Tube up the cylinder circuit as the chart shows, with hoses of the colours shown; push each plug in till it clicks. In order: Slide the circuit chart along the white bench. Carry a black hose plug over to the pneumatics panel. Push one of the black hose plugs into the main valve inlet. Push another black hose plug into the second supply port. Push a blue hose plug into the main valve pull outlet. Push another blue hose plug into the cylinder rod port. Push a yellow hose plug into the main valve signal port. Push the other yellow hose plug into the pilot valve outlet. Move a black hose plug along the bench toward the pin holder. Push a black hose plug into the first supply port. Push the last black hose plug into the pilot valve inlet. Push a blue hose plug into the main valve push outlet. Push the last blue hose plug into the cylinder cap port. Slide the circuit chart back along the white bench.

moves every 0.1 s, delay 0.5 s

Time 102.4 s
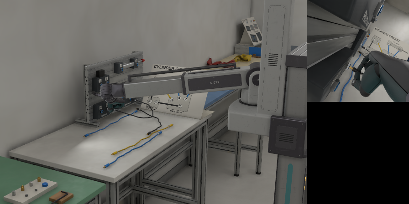C516 R445684859490594533545475586000t518537603i519558604m507532569r492529564l483531556e465641813

hold
hold
hold
R499500502
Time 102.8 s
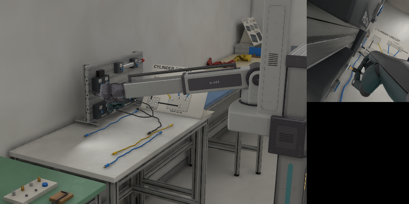C516 R445684859490594533545475586000t518537603i519558604m507533570r492529564l483531556e465641813

R498500502
Rt501509495i502490493
Rt502511494i503488492
Rt502513492i503486490
Rt503514491i504484489
Rt503516490i504483487
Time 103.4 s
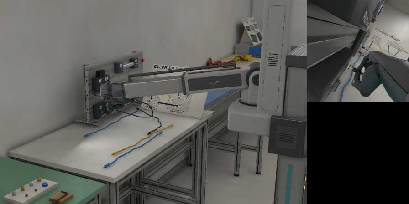C516 R445684859490594533545475586000t518537603i519558604m507533570r492529564l483531556e465641813

Rt503518488i504482485
hold
Ri504482486
R500500501
R501500500
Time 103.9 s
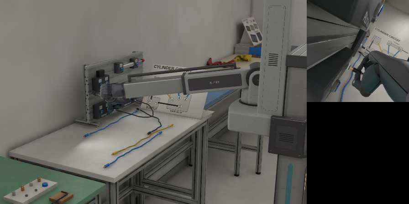C516 R445684859490594533545475586000t518537603i519558604m507533570r492529564l483531556e465641813

R502500499
R503500499t503514492i503485490m500500499
Rt502509495i502489493m500499499r500500498l500500499
Rt502507496i502491494l501500500
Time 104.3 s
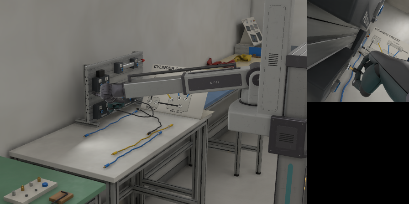C516 R445684859490594533545475586000t518538603i519557604m507533570r492529564l483531556e465641813

Rl500500501
Rt501507496r499500499
hold
hold
